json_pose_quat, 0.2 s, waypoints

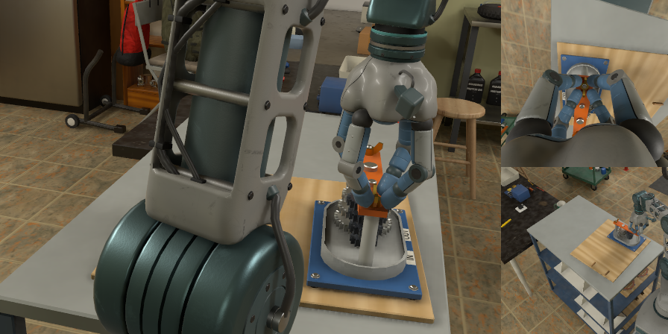R 446 -300 140, 0 0 -100, 65 76 0, 20, tips 0 -19 157, 20 0 157, 0 19 157, -19 0 157. Base. Camera -221 -210 436, 92 8 -39, 11 -99 5
{"arm": {"position": [0.446, -0.300, 0.140], "rotation": [0.002, -0.348, -0.937, 0.001], "gripper": 0.020, "thumb": [0.000, -0.019, 0.157], "index": [0.020, 0.000, 0.157], "middle": [0.000, 0.019, 0.157], "ring": [-0.019, 0.000, 0.157]}, "base": [0.000, 0.000, 0.000]}

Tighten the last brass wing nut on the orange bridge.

{"arm": {"position": [0.447, -0.300, 0.139], "thumb": [0.000, -0.020, 0.158], "index": [0.019, 0.000, 0.158], "middle": [0.000, 0.019, 0.158], "ring": [-0.019, 0.000, 0.158]}}
